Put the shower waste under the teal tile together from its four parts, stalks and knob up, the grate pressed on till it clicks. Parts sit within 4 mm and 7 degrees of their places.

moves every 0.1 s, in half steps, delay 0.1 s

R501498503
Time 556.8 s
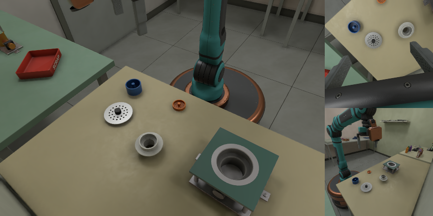C548 R477561372500600500553500415110

R499506509499500502500
R497522517496500502477
R493548533493498507500
R488576549487494513465
R484600563480490520500
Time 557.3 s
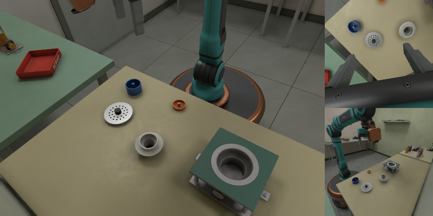C548 R476565374498600498554500416077

R480616571475488527460
R479622573471484531468
R480626572470482535482
R481626571469482537500
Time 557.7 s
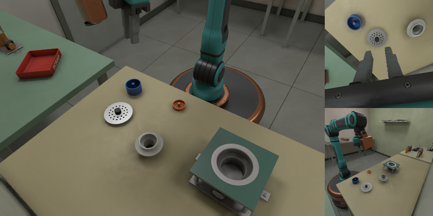C548 R473582384486598486559497419016

R481628570469482537500
R479628568471482538500
R478630565472484537500
R476628559477486533500
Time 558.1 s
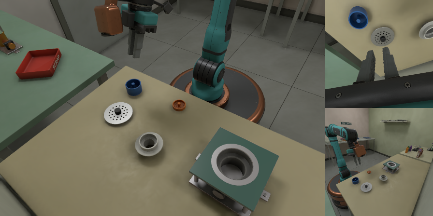C548 R470601394471590469567496426016

R477622552480488529500
R479606538485492523500
R483582524490494516500
R488554511493496510500
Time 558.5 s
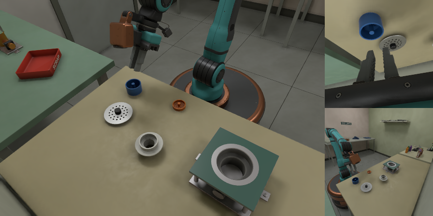C548 R466620401461582458572499431016

hold
hold
hold
R501500502
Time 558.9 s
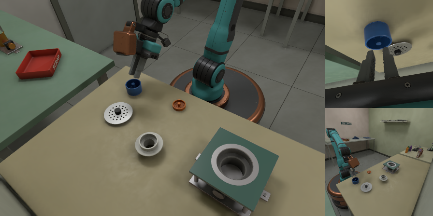C548 R465625402459579455573500432016

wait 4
R503496500
hold
hold
hold
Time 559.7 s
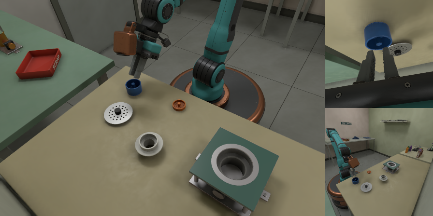C548 R465625402459579455573500432016

R500498500
R494502492
R487506482
R485514479
R486522480
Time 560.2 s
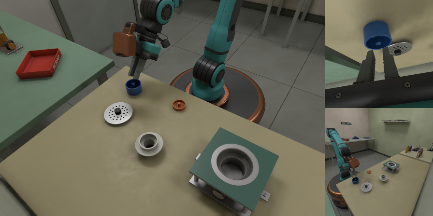C548 R464625401459579455573500432016

R491524487
R495524493
R499522498
R500520500
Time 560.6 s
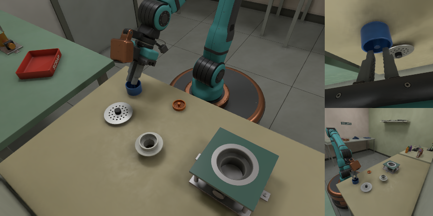C548 R462630399459579455573500432016

R501514502
hold
hold
R501500502500500500484
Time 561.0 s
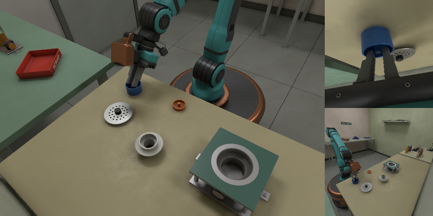C548 R462631399459579455573500432016

hold
hold
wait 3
R509484491501498502500
R519470482501494502500
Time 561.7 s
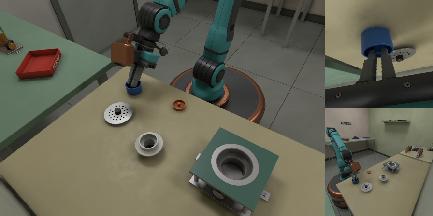C548 R462632399459579455573500432010

R542454453500486500500
R566446427500478500500
R585444401500470500500
R598448389500468500500
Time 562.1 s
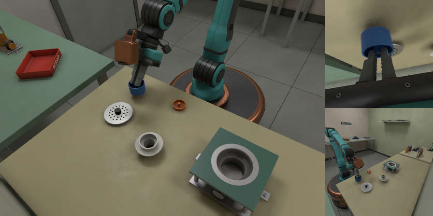C548 R470625390462579453579501438010

R602450382499466498500
R606456380499466498500
R607458377499466498500
R610462376497466499500
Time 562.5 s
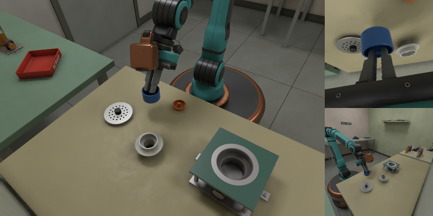C548 R484618372471580447588501453010

R609464377497468499500
R610466376497468499500
R608468377499470498500
R609472376500472498500
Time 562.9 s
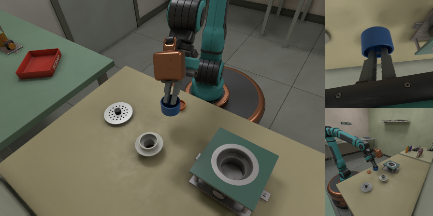C548 R500613354480580443594501467010

R609474377500472498500
R609478376498474498500
R608480376498474500500
R608486376498476500500
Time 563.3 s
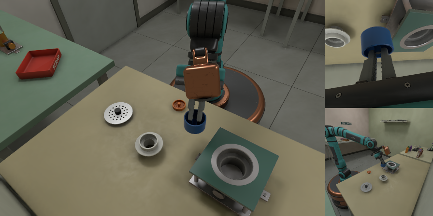C548 R516610335488580441598500480010

R602494383498478500500
R594504392498482498500
R573514417498486498500
R553520443498490498500
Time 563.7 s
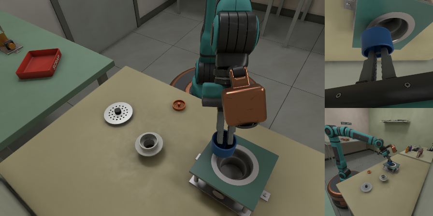C548 R530610318494580440600501490010

R529518469
R515510487
hold
hold
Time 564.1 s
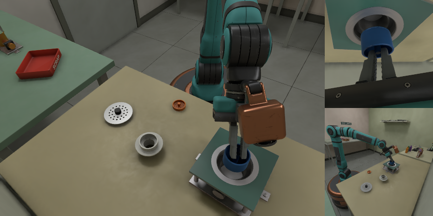C548 R534613314496579439600500493010

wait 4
R500496504
hold
hold
R500510504
R500524504
R500536504
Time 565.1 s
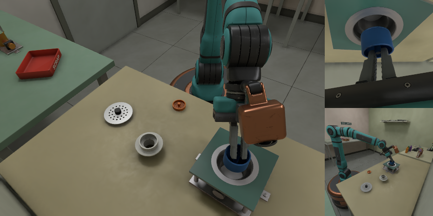C548 R534613314496579439600500493010

R502540504
R502538504
R502536502
R500534502
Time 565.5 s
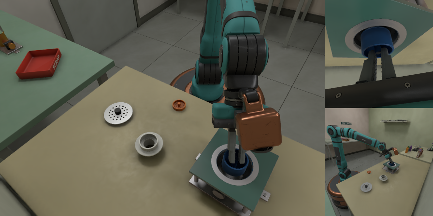C548 R534619314496579439600500493010

R500534502
R500532502
R500532502
R502532502
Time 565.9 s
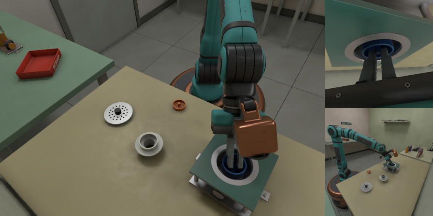C548 R534625314496579439600500493010

R502528502
R502520504
hold
hold
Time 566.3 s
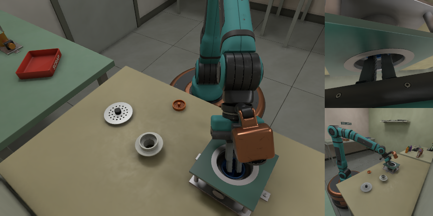C548 R534629314496579439600500493010

hold
R500498502500500500510
R500498502500500500506
hold
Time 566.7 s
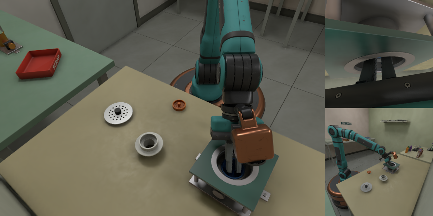C548 R534630314496579439600500493020

hold
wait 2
R500484502
R500468502
R500450502
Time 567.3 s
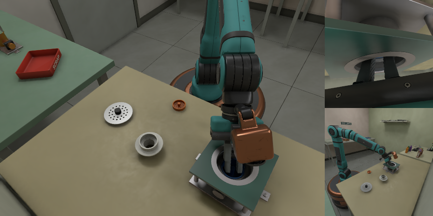C548 R534629314496579439600500493016

R496436506502500500505
R469434516508506500500
R436440530518510499523
R406454543528516497500
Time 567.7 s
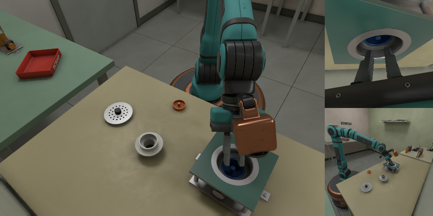C548 R532621315495580441600500492031

R386470552536520495523
R382484555542522492500
R383492555544522493511
R385498555546522491500
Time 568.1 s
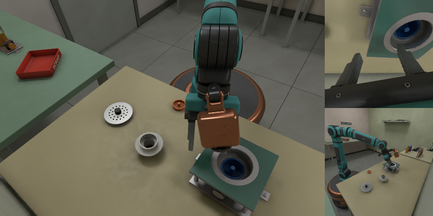C548 R513616323493591459598499481075

R387502554545522489500
R383508555545522488500
R382514556545522488500
R385522555541522489500
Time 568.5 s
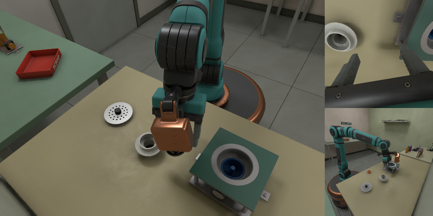C548 R496617331495598482595499470075

R396530551534520489500
R418534540527516492500
R444534528519512493500
R470524518
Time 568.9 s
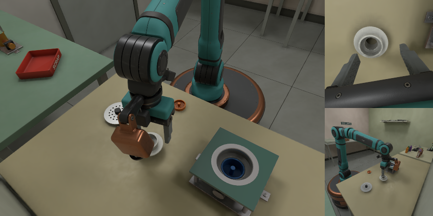C548 R483622337500600498592499461075

R487512510
hold
hold
hold
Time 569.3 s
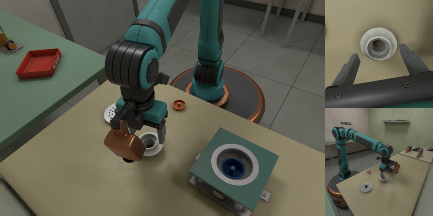C548 R481624338500600500592500460075

hold
R499508503
R499518503
R499526503
R501526502
R501524502
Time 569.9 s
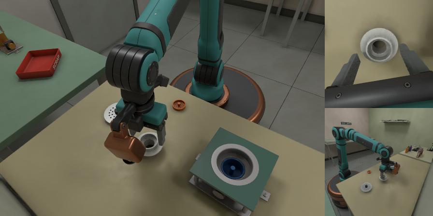C548 R481626338500600500592500460075

R501522502
R501520502
R501518502
R501514502
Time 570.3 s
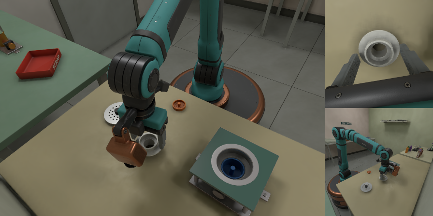C548 R481631338500600500592500460075

hold
hold
R499498503500500500460
R499498503500500500460
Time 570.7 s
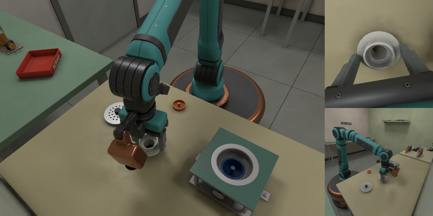C548 R481632338500600500592500460075

R501498502500500500460
R501498502500500500490
R501498502500500500490
R501498502500500500490
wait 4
R502480504
R505462502
